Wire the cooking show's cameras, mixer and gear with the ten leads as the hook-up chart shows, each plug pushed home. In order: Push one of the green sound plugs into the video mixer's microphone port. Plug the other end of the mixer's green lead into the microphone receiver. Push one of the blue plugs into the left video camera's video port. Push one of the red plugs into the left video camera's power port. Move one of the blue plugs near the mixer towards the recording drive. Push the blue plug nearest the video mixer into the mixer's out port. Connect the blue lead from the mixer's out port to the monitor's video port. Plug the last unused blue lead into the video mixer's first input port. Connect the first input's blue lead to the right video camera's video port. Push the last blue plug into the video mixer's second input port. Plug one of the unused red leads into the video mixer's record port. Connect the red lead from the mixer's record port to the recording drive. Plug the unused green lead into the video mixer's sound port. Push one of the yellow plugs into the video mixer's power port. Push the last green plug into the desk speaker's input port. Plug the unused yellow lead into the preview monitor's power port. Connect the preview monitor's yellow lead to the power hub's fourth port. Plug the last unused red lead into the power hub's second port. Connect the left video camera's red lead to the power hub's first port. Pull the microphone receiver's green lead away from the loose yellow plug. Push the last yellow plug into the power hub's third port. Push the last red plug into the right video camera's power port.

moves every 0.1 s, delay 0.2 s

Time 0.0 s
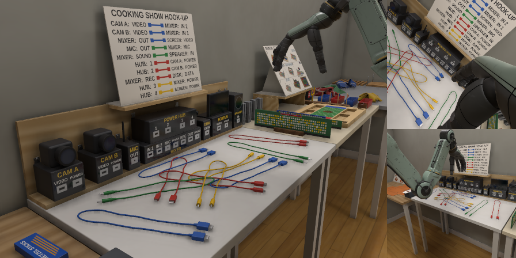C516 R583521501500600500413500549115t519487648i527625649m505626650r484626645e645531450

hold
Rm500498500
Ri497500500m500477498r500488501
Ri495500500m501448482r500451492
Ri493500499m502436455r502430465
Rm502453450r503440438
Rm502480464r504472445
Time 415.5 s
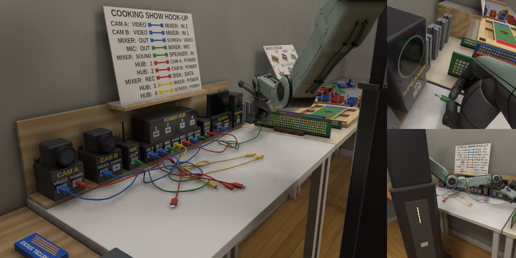C516 R569596614467593518563507577000t522544628i525565631m508554575r486552567e579538490

R496500503t503522487
Rt503518490i504482487m500500499r500500499
R499500500500500500500t502514493i503485490m500501498r500501498
Rt501510495i502489492
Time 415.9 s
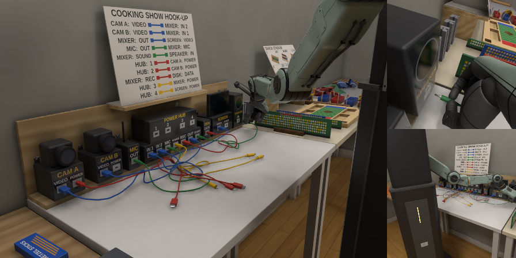C516 R565596616467592519563507577000t522544628i525565631m508554575r486552567e577533494

Rm499500500r500501500
Rm500499501r500500501
hold
hold
R499499501
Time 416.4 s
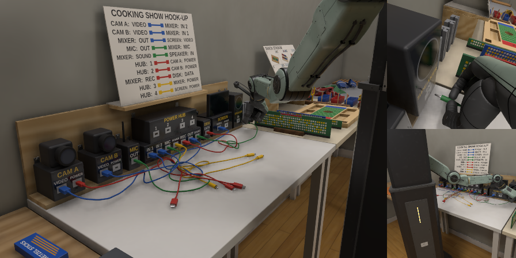C516 R565596616467592519563507577000t522543628i525565631m508554574r486553566e577533494

R497499502499500499500
R495499502498500498500
R495498503
hold
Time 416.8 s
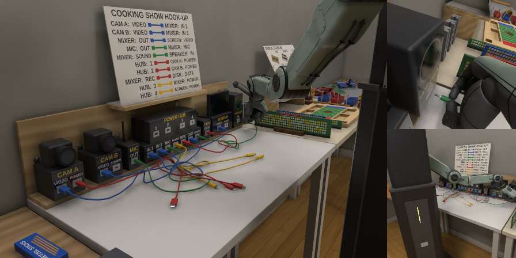C516 R564596617467593518563507577000t522543628i525565631m508554575r486553567e577532495

R500499500500500499500
hold
hold
R499500501
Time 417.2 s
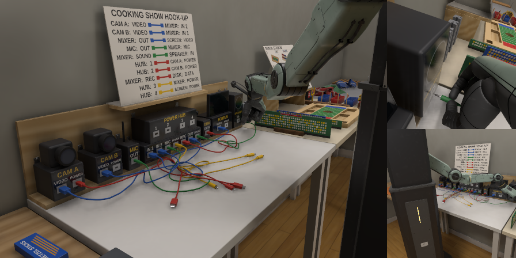C516 R563596617469594517563507577000t522543628i525565631m508554575r486553567e576529497

R498501502
R497500503
R497500503
R497500502
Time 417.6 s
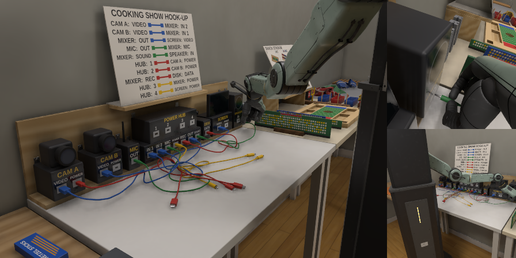C516 R563596618469594517563507577000t522543628i525565631m508554575r486553567e575528498

R497499502
Rt502510496i502488493m500500501r500499501
Rt502512494i503486491
Rt503515492i504484489
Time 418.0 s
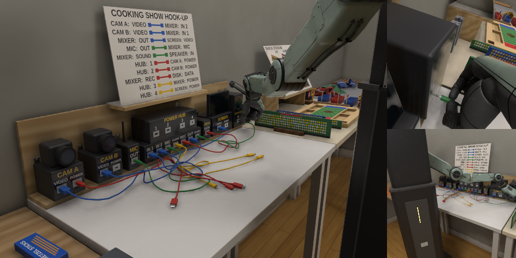C516 R562596619469594517563507577000t522543628i525565631m508554575r486552567e575526499

Rt503517491i504482487
R498500501t504521489i505479485
R497499502501501501500t504523487i505477483
R496498503502501502500
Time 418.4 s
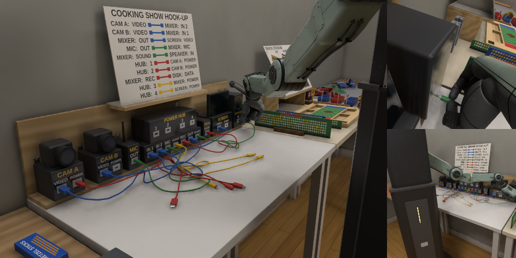C516 R562596619469594517563507577000t522543628i525565631m508554576r486552567e575526499

R494498504502500503500
R494498504502500503500i505477482
R492497505502500503500
R490497506502500503500
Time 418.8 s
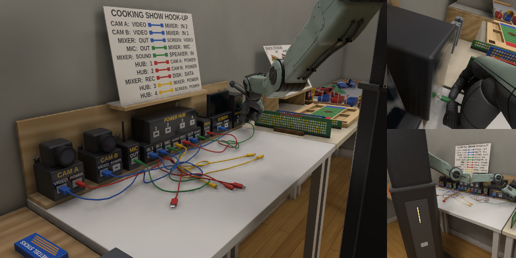C516 R561596620466592519563507577000t521544628i525565632m508554576r486552567e575527499

R489497507502500502500
R489497507502500501500t506522487i505478483
R489497506502500501500
hold
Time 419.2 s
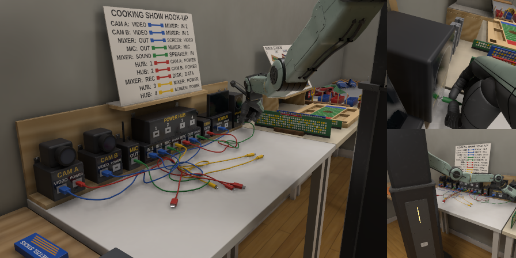C516 R560596621464591521564508577000t518544628i525565632m508554576r486552567e575526499

hold
hold
R491497504
R492497503501499501500
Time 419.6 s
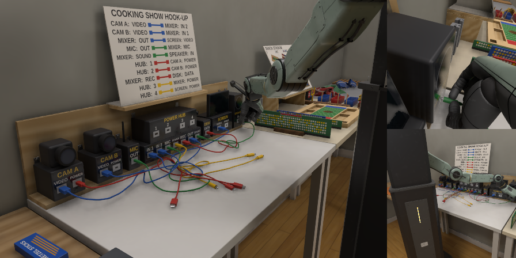C516 R560596621463590522564507577000t517545627i525565632m508554576r486552567e575527499

R491497503
R489497504502500501500
R488497505502500502500
R489497504
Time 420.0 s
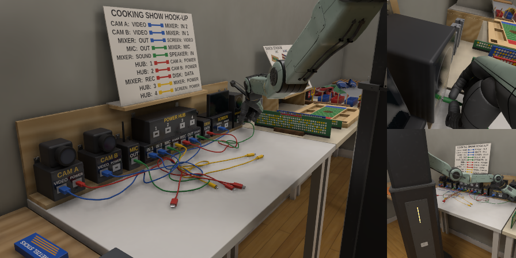C516 R559596621462590523564507577000t518545628i525565632m508554576r486552567e575527498

R489497504501499501500
hold
hold
R491497504t504512494i502487492
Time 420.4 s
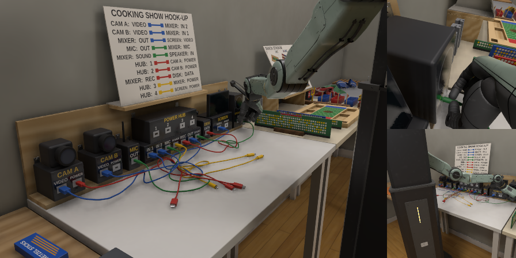C516 R559596621461589524564508576000t517545628i525565632m508554576r486552567e575527499

R493498503t500499500i500499500
R495498502i497500499
R495499501i493502500
R501502499t500499500
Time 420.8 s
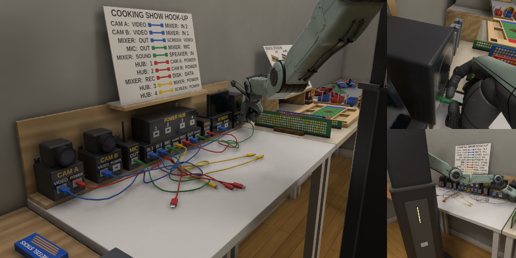C516 R558595622460588525564508576000t517544628i529565632m508554576r486552567e575527498

R503499498t500498500i499501500
R505495497t500495500i499505499m500500501r500500501
R507490496t503494500i499510498m500499506r500498505
R511486491t504496501i500507499m500498509r500497508
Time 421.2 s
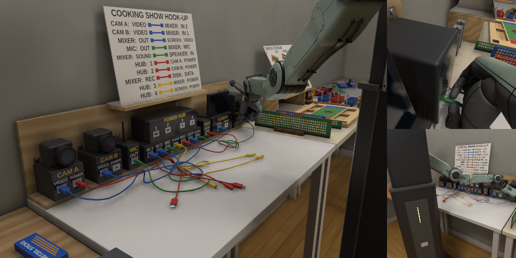C516 R558595621460589524563507577000t517542628i524568632m508554576r486552567e575528498

R514485484500501500500t504499501i500503500m500498509r500497508
R513488477500504500500i500499500m500500507r500499506
R510491471501506500500m500501505r500500504
R507494466501507500500r500500503
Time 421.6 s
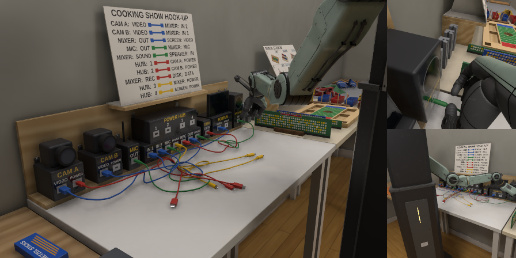C516 R563589616461589525565507576007t521538629i524575631m508552585r486548576e578536492

R506496462500508500500
R506496460500509499500
R507496458500510499500
R507496457499511500500
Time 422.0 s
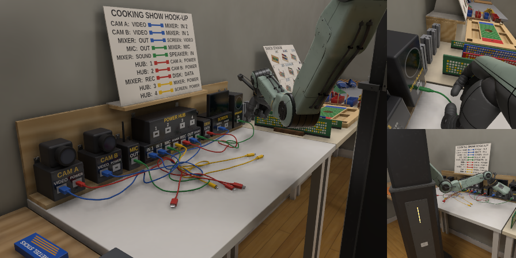C516 R567586601465588531573506568007t522538629i524575631m508553589r486548580e578549477

R507497458499511500500
R506497463500509499500
R504498472500506499500
R503499483499504500500
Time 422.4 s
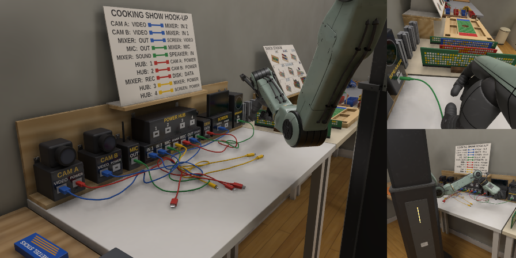C516 R570584582471588537583505555007t522538629i524575631m508553589r486548580e578559462

R502500493499502500500
R500500499
hold
hold
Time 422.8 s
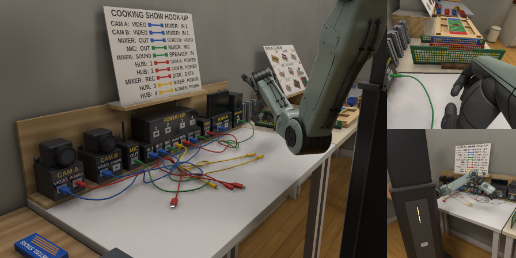C516 R572584576473588538586504551007t522538629i524575631m508553589r486548580e578562455

hold
R500501500e500497499
Re500494498
Re501491497
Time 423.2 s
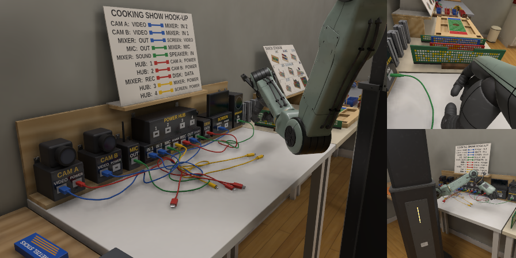C516 R571584576473589538586505551007t522538629i524575631m508553589r486548580e578562456

Re501489496
Re501487496
Re501485496
Re501483496
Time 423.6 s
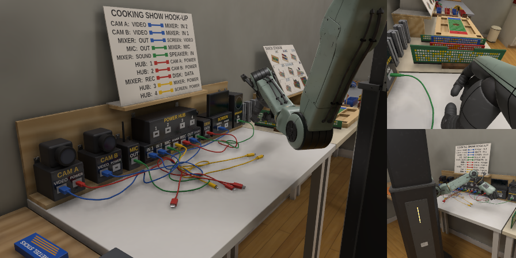C516 R571584576473589538586505551007t522538629i524575631m508553589r486548580e578558455

Re501482496
Re501482496
Re501482496
Re501482497
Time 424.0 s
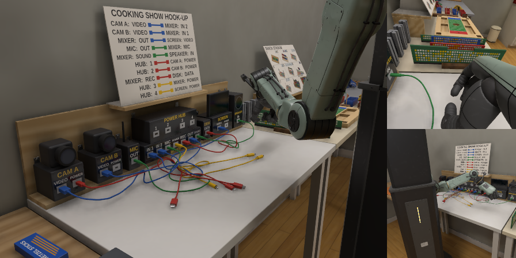C516 R571584576473589538586505551007t522538629i524575631m508553589r486548580e578551453

Re500482497
Re500483498
Re500486499
R500499500e500489499
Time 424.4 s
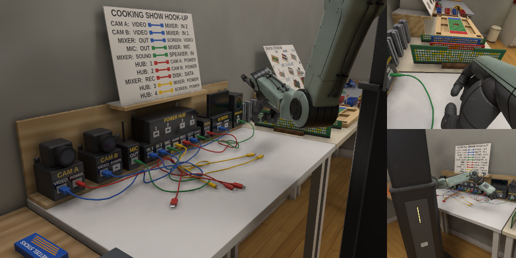C516 R571584576473589538586505551007t522538629i524575631m508553589r486548580e579542452

Re500493499
hold
hold
hold
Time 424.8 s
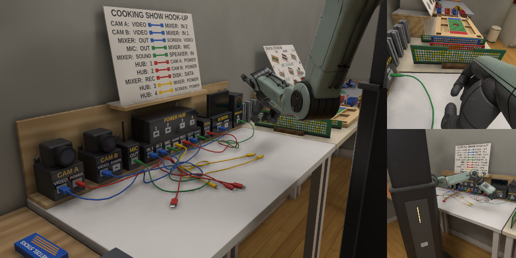C516 R571584576473589538586505551007t522538629i524575631m508553589r486548580e579537451

hold
R498501489500505500500t501499500i500501500
R496503477500511500500t501496500i500503500
R494505465500517500500
R491507455499522500500
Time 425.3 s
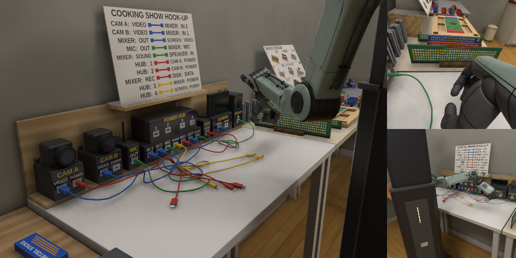C516 R571584573475589539589505546007t522538629i524575631m508553589r486548580e578538450

R490508451499524500500
R491508451499525500500
R491509453499524500500
R491511456499522500500
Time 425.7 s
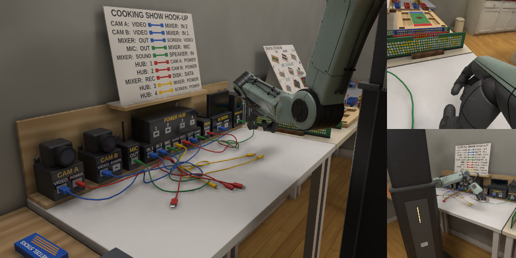C516 R567587553489588545599505514012t523534629i524578631m508553589r486548580e576540441

R491513462499519500500
R491514467499515500500
R491516470498513500500
R492516472498512500500
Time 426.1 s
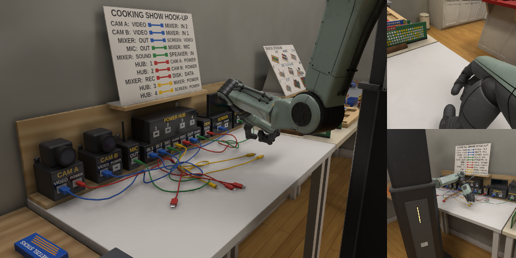C516 R564592535503588547598505483012t523534629i524578631m508553589r486548580e574541436

R494513477499510500500
R496509484499507501500
R498505492499504501500
hold
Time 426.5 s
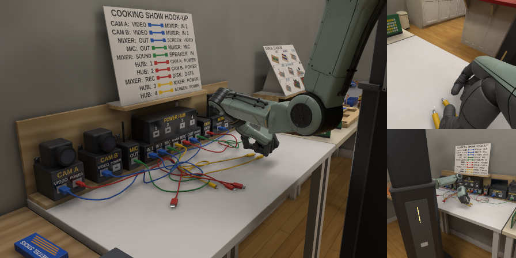C516 R561598524511589545594505467012t523534629i524578631m508553589r486548580e573541434

hold
R500504502t500501500
R500508504499501500500
R500512506499502500500
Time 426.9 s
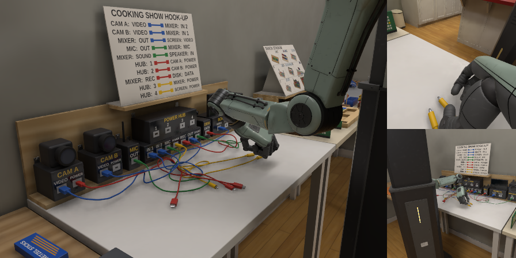C516 R561599523512589544593506465012t523534629i524578631m508553589r486548580e573541434

R500513506500502500500
R500510503
R500506500
R500502500500500500500
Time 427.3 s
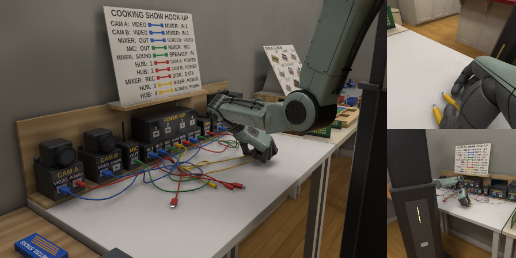C516 R561604525513589543592505462011t523535629i524578631m508553589r486548580e571540438

hold
R500500500
hold
hold
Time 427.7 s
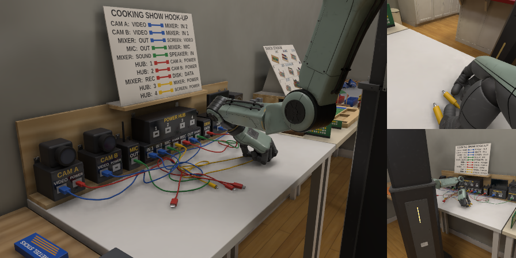C516 R561605525513589543592505462011t523535629i524578631m508553589r486548580e570540438

Rt500501500i500498500
Rt499504500i500495500
Ri500495500
Rt500504500i501495500
Ri500495500
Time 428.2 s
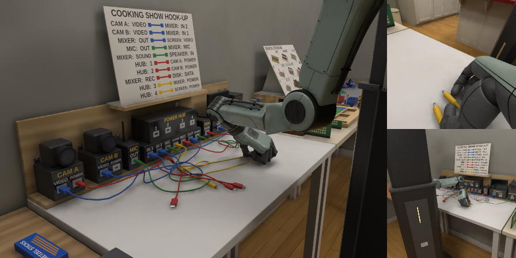C516 R561606525513589543592505462008t522537629i524575631m508553589r486548580e571540438

Ri500495500
Rt500502500i501495500
Rt500499500i500499500
Rt501508496i502492495m500500499r500500498
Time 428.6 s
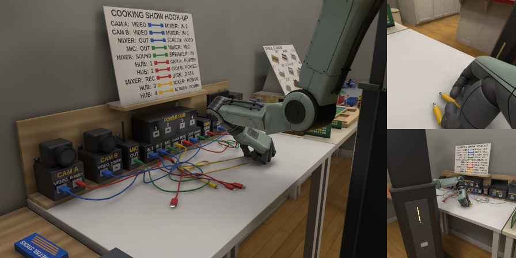C516 R561606525513589543592505462002t522540629i524569631m508553589r486548580e571540438

Rt502517491i503485490m500500496r500500496
Rt503523487i504480486
Rm500500496r500500496
Rt503520489i503481489m500500496r500500497
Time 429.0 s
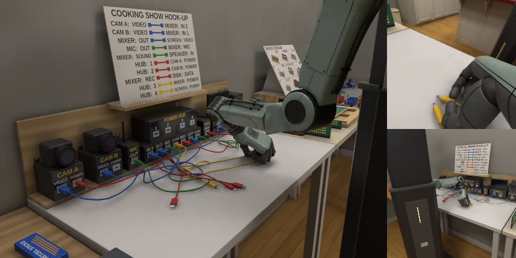C516 R561606525513589543592505462000t522542628i525567630m508553587r486548577e571540438

Rt502516492i502485492m500500496r500500497
Rt502512494i502489494m500500496r500501497
Rm500500496r500501497
Rt501511495i500490494r500501497
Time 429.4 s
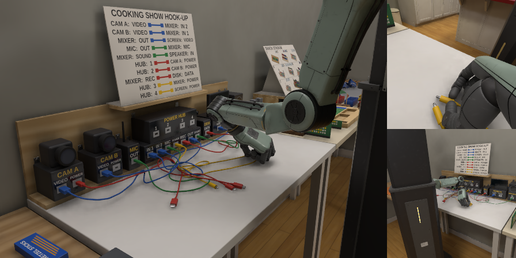C516 R561605525513589543592505462000t522542629i526566631m508553582r486548573e571540438

Rm500500497r500501497
Rm500501497
R500497500t502513493i503488492r500501498
R500493500t502512494i502489493r500502499
